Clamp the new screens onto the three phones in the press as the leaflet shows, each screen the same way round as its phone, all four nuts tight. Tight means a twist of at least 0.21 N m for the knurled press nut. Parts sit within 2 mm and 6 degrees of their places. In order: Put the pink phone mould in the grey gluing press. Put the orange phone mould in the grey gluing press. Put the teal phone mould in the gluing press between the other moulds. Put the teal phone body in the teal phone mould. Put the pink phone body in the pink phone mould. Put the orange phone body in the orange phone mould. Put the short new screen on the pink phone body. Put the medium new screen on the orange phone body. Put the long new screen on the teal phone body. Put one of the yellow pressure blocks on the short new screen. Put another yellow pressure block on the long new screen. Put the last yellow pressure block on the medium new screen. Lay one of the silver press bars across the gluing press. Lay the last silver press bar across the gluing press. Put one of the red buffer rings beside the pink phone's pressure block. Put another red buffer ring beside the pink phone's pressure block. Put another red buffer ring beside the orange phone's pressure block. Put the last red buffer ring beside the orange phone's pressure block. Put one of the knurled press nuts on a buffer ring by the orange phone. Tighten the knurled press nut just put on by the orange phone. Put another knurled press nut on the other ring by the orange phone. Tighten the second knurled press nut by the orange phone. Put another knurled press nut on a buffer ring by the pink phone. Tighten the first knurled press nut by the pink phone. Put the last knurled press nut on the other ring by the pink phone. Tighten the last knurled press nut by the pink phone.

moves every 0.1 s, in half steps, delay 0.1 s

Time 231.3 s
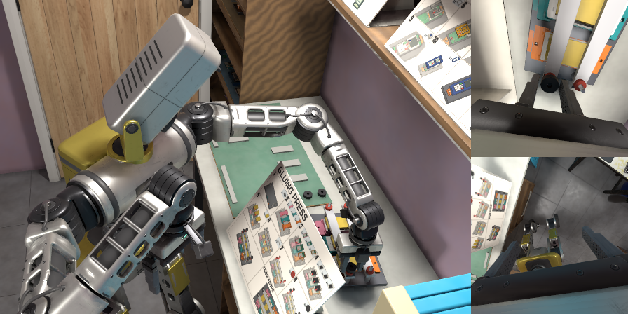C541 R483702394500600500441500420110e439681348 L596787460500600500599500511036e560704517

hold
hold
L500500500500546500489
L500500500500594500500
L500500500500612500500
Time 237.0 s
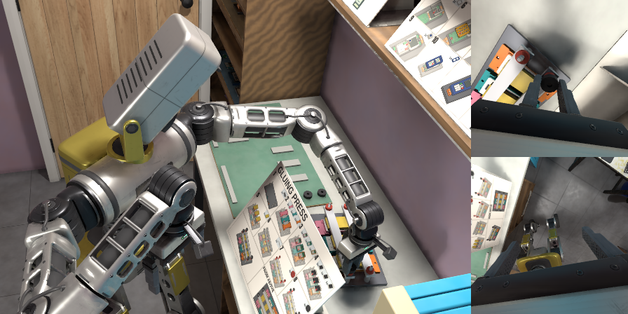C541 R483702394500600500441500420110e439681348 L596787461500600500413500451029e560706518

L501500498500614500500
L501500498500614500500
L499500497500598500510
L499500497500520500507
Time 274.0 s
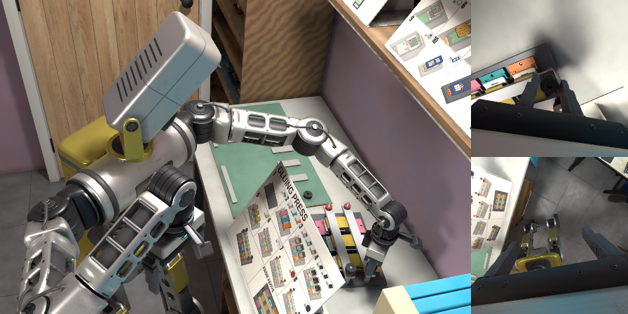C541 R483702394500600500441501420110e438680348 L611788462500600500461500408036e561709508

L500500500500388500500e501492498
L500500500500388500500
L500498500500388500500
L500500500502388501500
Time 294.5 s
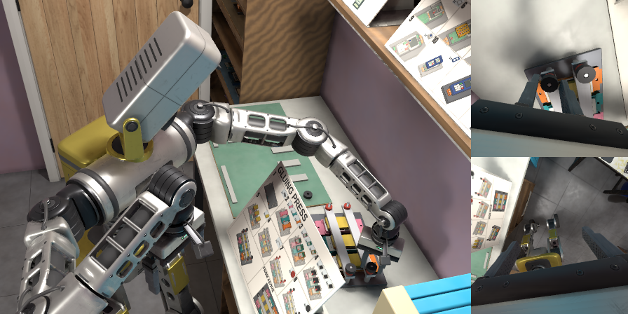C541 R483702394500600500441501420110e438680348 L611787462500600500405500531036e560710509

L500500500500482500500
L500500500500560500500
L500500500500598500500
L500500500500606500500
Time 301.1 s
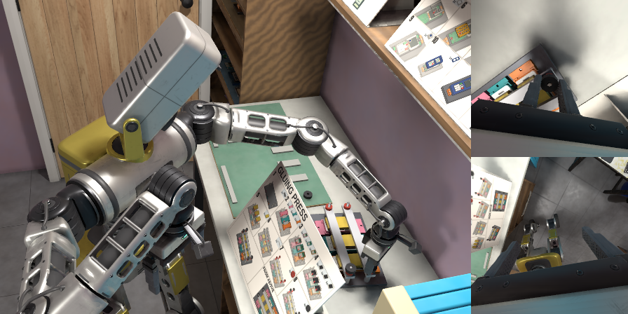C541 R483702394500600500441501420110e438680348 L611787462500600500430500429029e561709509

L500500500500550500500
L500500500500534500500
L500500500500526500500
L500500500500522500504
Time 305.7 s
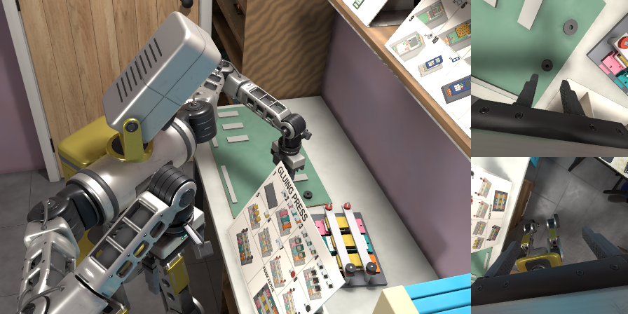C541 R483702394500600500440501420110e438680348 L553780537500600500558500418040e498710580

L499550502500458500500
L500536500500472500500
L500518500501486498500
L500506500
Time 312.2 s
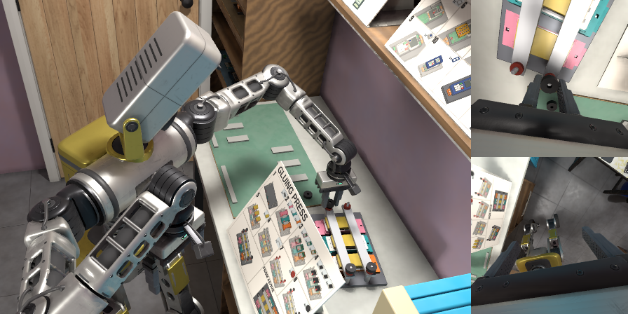C541 R483702394500600500441500420110e438680348 L589787521500600500401500487029e537703562

L500500500500606500500
L500500500500606500500
L500500500500606500500
L500500500500606500500
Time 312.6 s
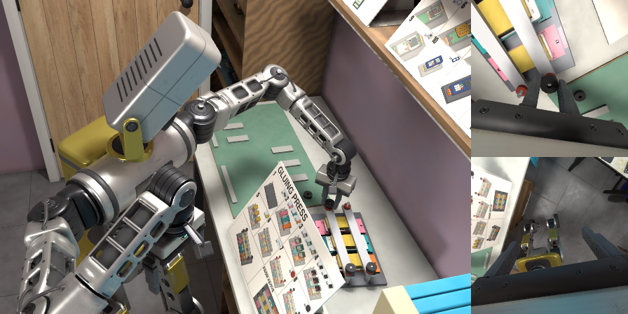C541 R483702394500600500441501420110e438680348 L590787521500600500421500561029e537703562

L500500500500606500500
L500500500500606500500
L500500500500606500500
L500500500500606500500
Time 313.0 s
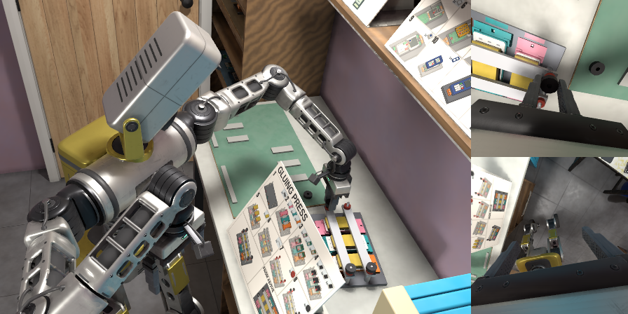C541 R483702394500600500441501420110e438680348 L590787521500600500487500599029e537703562

L500500500500592500510
L500500500500516500507
L500500500500434500500e502498501
L500500500500394500500
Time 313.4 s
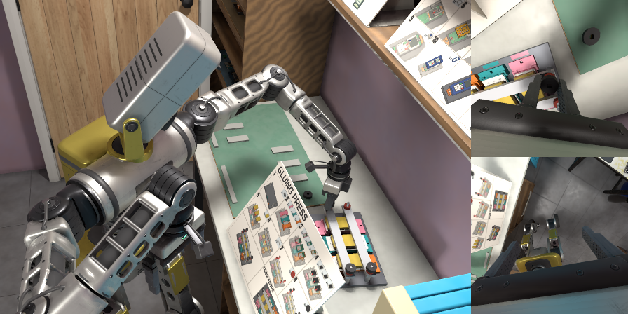C541 R483702394500600500441501420110e438680348 L590787521500600500538500593029e537703562

L500500500500388500500
L500500500500388500500
L500500500500388500500
L500500500500388500500
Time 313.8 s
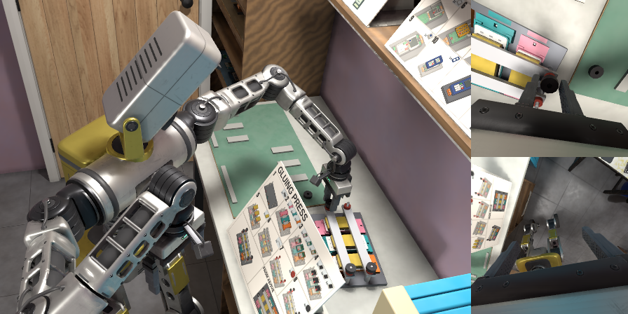C541 R483702394500600500441500420110e438680348 L590787521500600500460500591036e537703562

L500500500500386500500
L500500500500386500500
L500500500500388500500
L500500500500388500500e501498503
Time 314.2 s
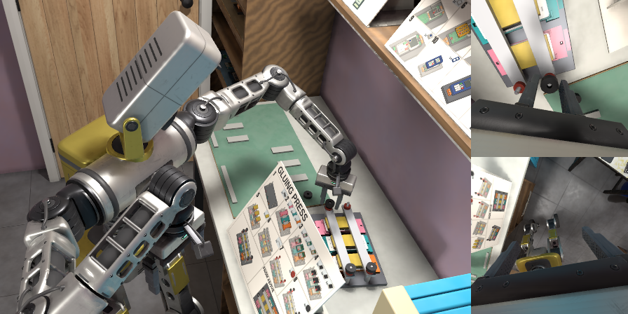C541 R483702394500600500441501420110e438680348 L590787521500600500405500531036e537703562

L500500500500388500500
L500500500500388500500
L498500499500388500500
L500500500501386498500
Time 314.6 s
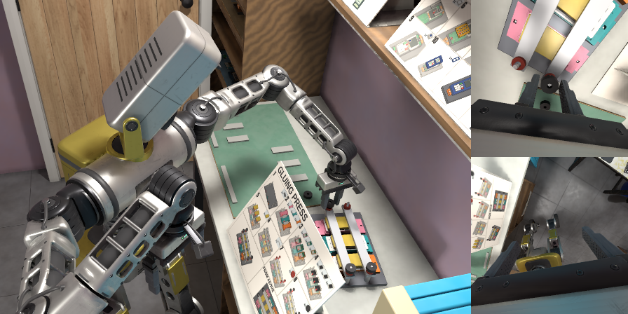C541 R483702394500600500441501420110e438680348 L589787521500600500413500450036e538703561

L500500500500386500500e501498503
L500500500500388500500
L500500500500388500500
L500500500500388500500
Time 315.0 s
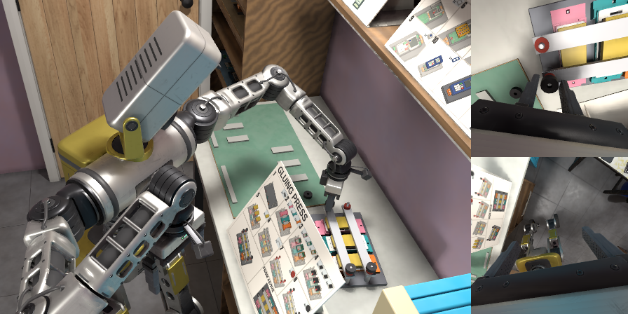C541 R483702394500600500441500420110e438680348 L590787521500600500479500402036e537703561

L500500500500388500500
L500500500500388500500
L500500500500388500500
L500500500500386500500e502500501
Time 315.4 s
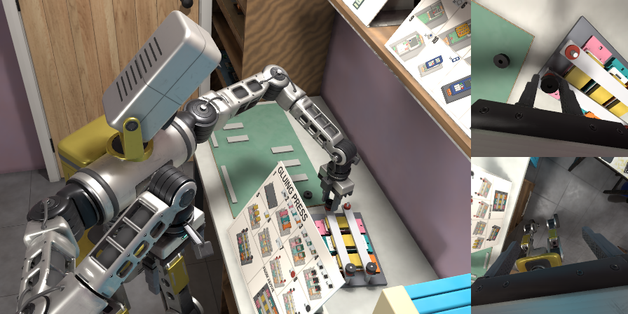C541 R483702394500600500441501420110e438680348 L589787521500600500558500419036e537703562

L500500500500394500500
L500500500500434500500
hold
L500500500500496500500
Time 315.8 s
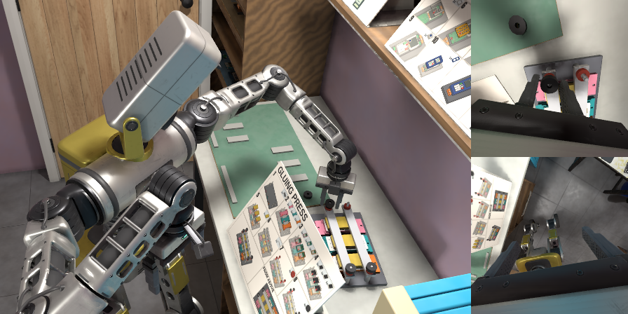C541 R483702394500600500441501420110e438680348 L589787521500600500597500475036e537703562

hold
hold
L500500500500548500489
L500500500500594500500
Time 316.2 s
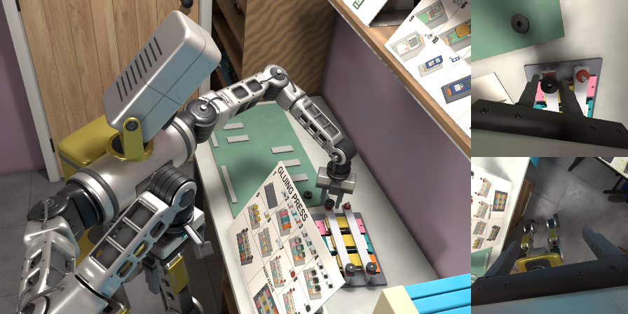C541 R483702394500600500441501420110e438680348 L589787521500600500597500477036e537703562

L500500500500612500500
L500500500500612500500
L500500500500612500500
L500498500500612500500
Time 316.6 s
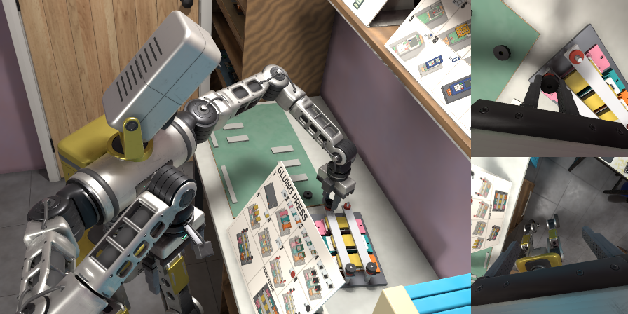C541 R483702394500600500441501420110e438680348 L590787521500600500556500417027e537703562

L500498500500614500500
L500498500500614500500
L500498500500612500500
L500498500500612500500
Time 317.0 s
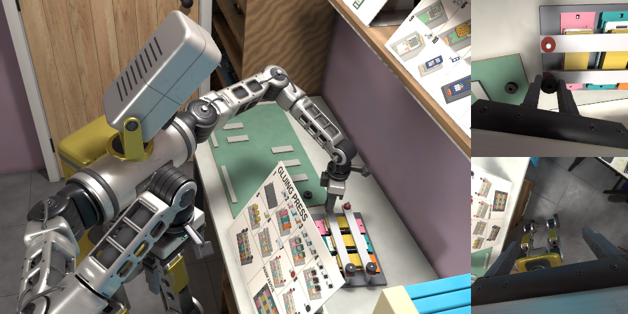C541 R483702394500600500441500420110e438680348 L590788521500600500475500403027e537703562

L500498500500614500500
L500498500500614500500
L500498500500612500500
L500498500500612500500
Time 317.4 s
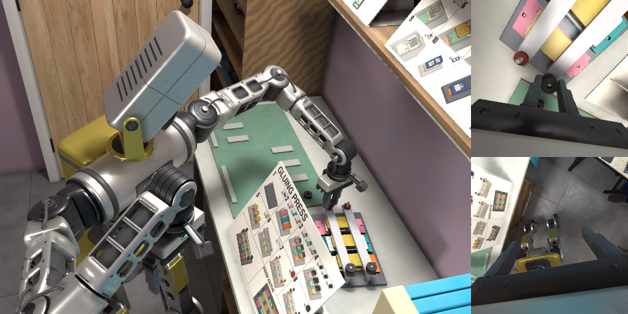C541 R483702394500600500441500420110e438680348 L589788521500600500411500454027e537703562

L500498500500612500500
L500498500500612500500
L500498500498614499500
L500498500498614499500
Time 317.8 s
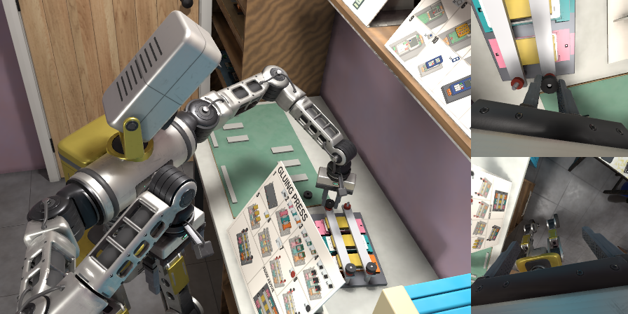C541 R483702394500600500441500420110e438680348 L589788521500600500406500534027e537703562

L500498500500612500500
L500498500500612500500
L500498500500612500500
L500498500500612500500
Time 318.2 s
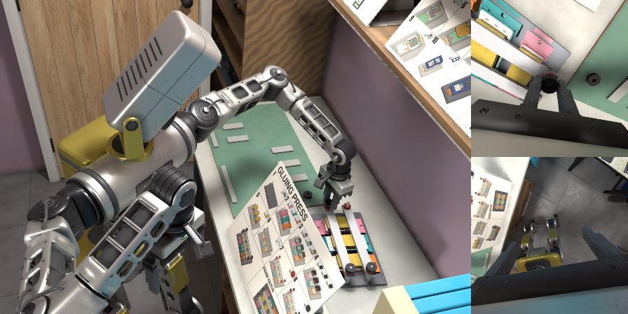C541 R483702394500600500441500420110e438680348 L589788521500600500463500593027e537703562

L500498500500614500500
L500498500500598500509
L500498500500520500500
L500498500500436500500
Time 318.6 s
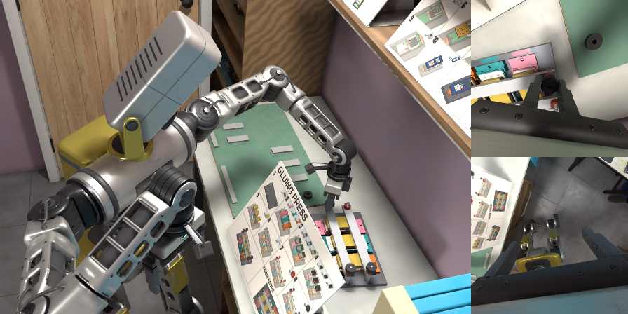C541 R483702394500600500441500420110e438680348 L590788521500600500540500592035e537704562

L500500500500396500500
L500500500500388500500
L499500502500388500500
L499500502500386500500
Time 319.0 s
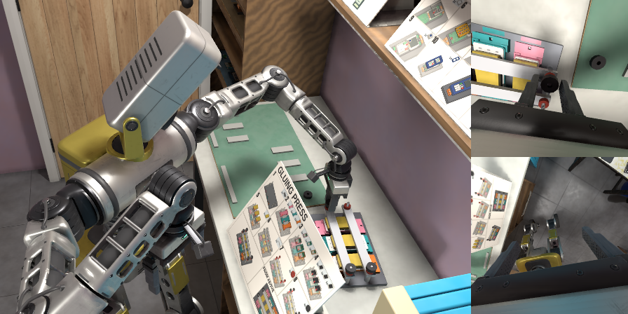C541 R483702394500600500441500420110e438680348 L590787521500600500480500598036e537704562

L500500500500386500500
L500500500500388500500e503496499
L498502499500388500500
L500500500500388500500
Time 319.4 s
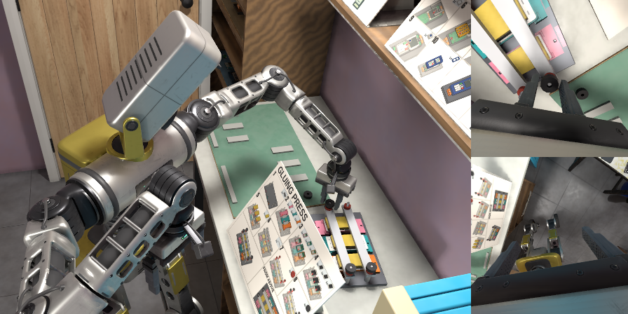C541 R483702394500600500441500420110e438680348 L590787521500600500414500550036e537703562

L500500500500388500500
L500500500500388500500
L498500499500388500500
L501500498500386500500
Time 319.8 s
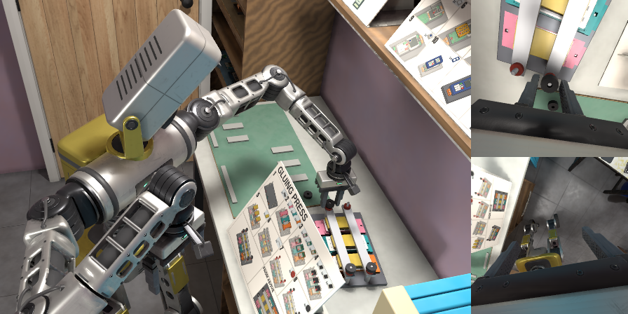C541 R483703394500600500441500420110e438680348 L589787521500600500405500470036e537703562

L500500500500386500500
L500500500500388500500
L500500500500388500500
L500500500500388500500
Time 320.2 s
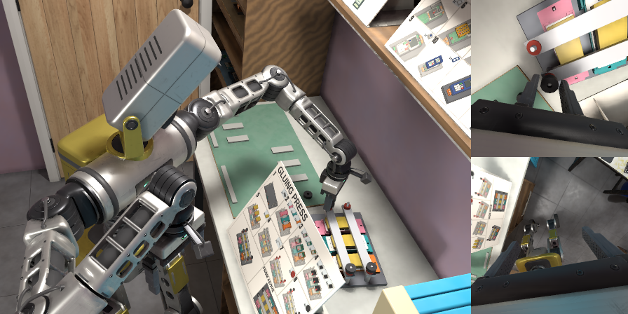C541 R483702394500600500440500420110e438680348 L589787521500600500459500409036e537703562

L500500500500388500500
L500500500500388500500
L500500500500386500500
L500500500500386500500
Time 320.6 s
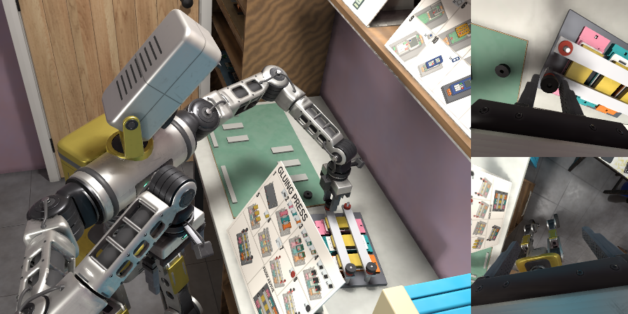C541 R483702394500600500441501420110e438680348 L589787521500600500540500408036e537704562

L500500500500388500500
L500500500500396500500
L500500500500434500500
L500500500500476500500
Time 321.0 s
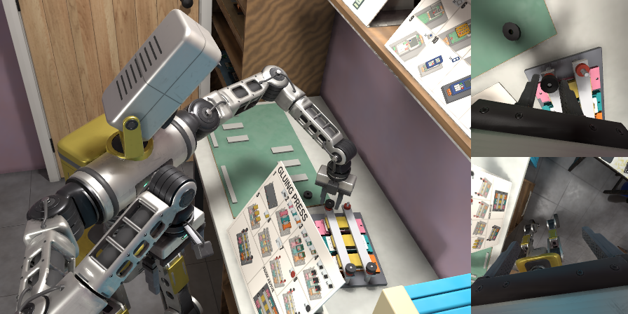C541 R483702394500600500441500420110e438680348 L589787521500600500594500467036e537704562

hold
hold
L500500500500546500488
L500500500500592500500
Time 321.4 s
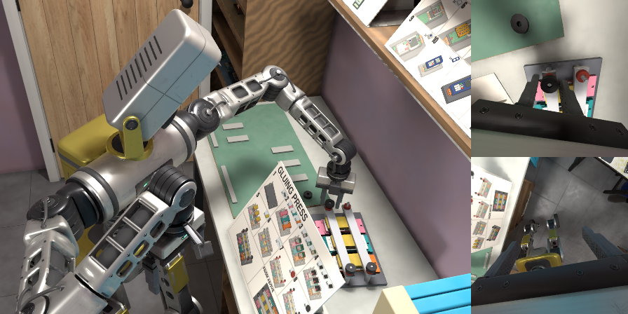C541 R483702394500600500441500420110e438680348 L589787521500600500597500477036e537704562

L500500500500612500500
L500500500500614500500
L500500500502612501500
L500500500502612501500
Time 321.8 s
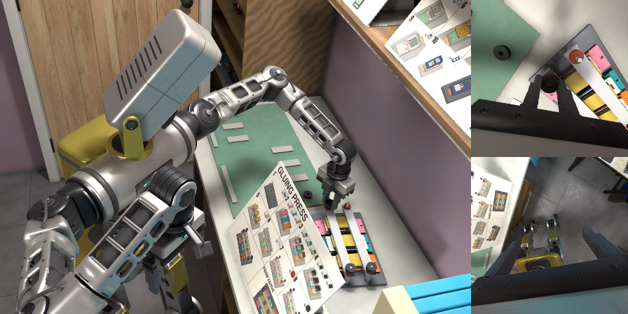C541 R483702394500600500441500420110e438680348 L589787521500600500555500417027e537704562

L500500500500614500500
L500500500500614500500
L500500500500612500500
L500500500500612500500
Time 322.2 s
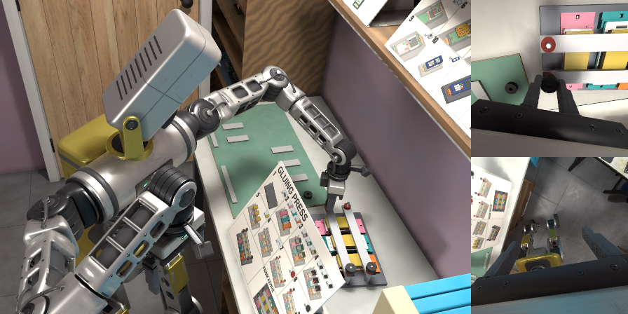C541 R483702394500600500441501420110e438680348 L590787521500600500475501403027e537704562

L500500500500612500500
L500500500500612500500
L500498500500614500500
L500498500500614500500
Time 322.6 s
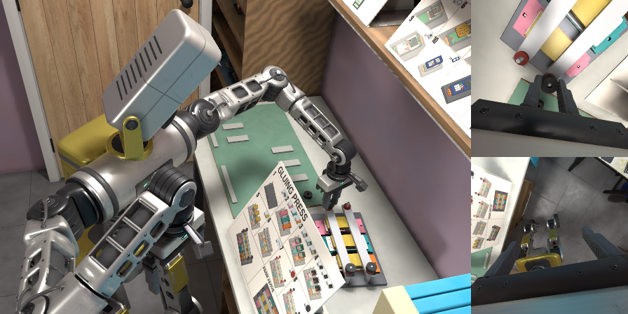C541 R483702394500600500441501420110e438680348 L589787521500600500412501453027e537704562

L500498500500612500500
L500498500500612500500
L500498500500612500500
L500498500500612500500
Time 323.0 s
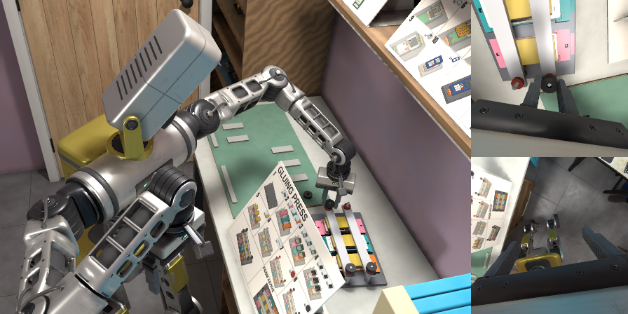C541 R483702394500600500441500420110e438680348 L589788521501600500406501534027e537704562

L500498500500614500500
L500498500500614500500
L500498500500612500500
L500498500500612500500
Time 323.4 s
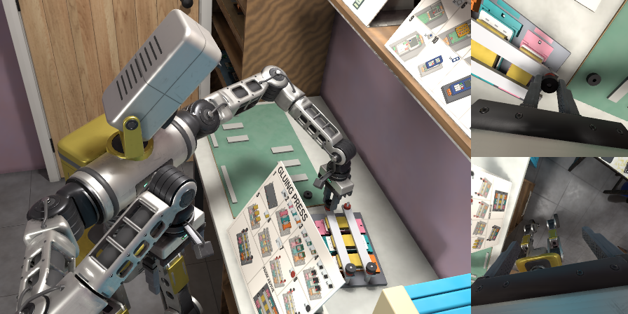C541 R483702394500600500441500420110e438680348 L589788521500600499463501593027e537704562

L500498500500612500500
L500498500500598500509
L500498500500520500500
L500498500500436500500
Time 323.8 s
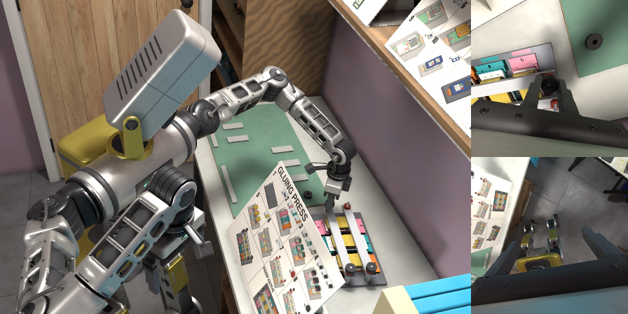C541 R483702394500600500441500420110e438680348 L590788521500600499540501592035e537704562

L500500500500396500500
L500500500500388500500
L500500500500388500500
L498502499500388500500
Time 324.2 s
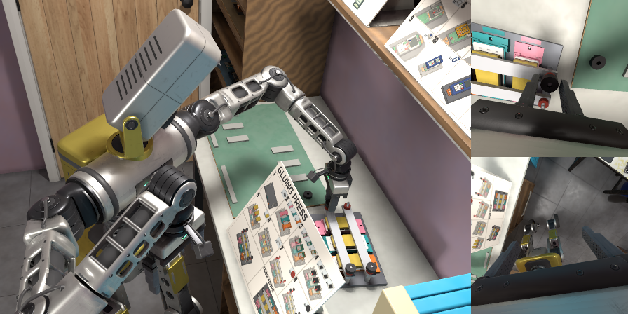C541 R483702394500600500441500420110e438680348 L590787521500600499479501598036e537704562

L498502499500388500500
L500500500500386500500
L500500500500386500500
L500500500500388500500
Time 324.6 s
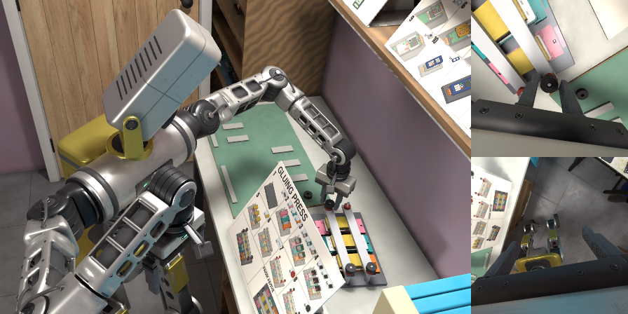C541 R483702394500600500441500420110e438680348 L589787521501600500413500550036e537704562

L500500500500388500500
L500500500500388500500
L500500500500388500500
L500500500500388500500
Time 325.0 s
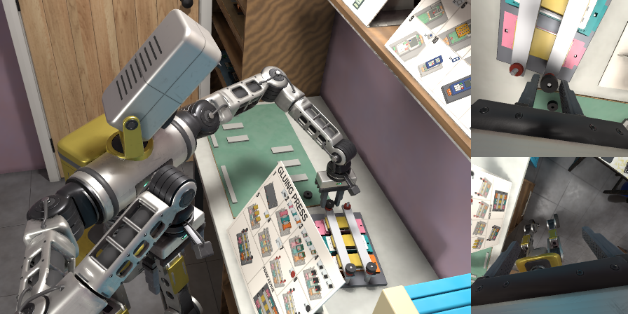C541 R483702394500600500441500420110e438680348 L589787521500600500405500469036e537705562

L500500500500388500500e502494501
L500500500500386500500
L502498501500386500500
L499502502500388500500
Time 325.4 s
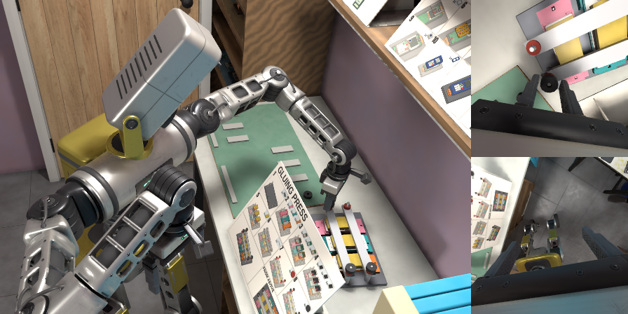C541 R483702394500600500441500420110e438679348 L590787521500600500459500409036e537704562

L500500500500388500500
L500498500500388500500
L500500500500388500500
L500500500500388500500
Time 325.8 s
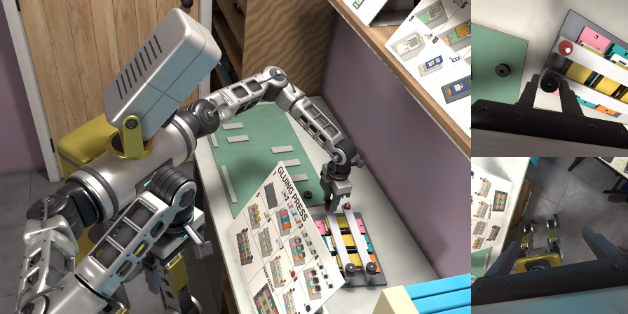C541 R483703394500600500441500420110e438680348 L589787521500600500540500408036e537704562

L500500500500386500500
L500500500502394501500
L500500500500434500500
L500500500500476500500
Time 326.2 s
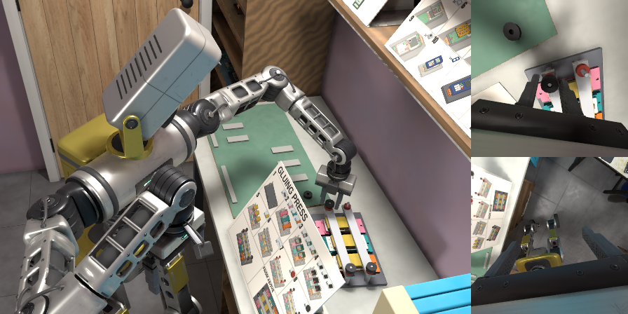C541 R483702394500600500441501420110e438680348 L589787521500600500594500467036e537704562

hold
hold
L500500500500548500488
L500500500500594500500
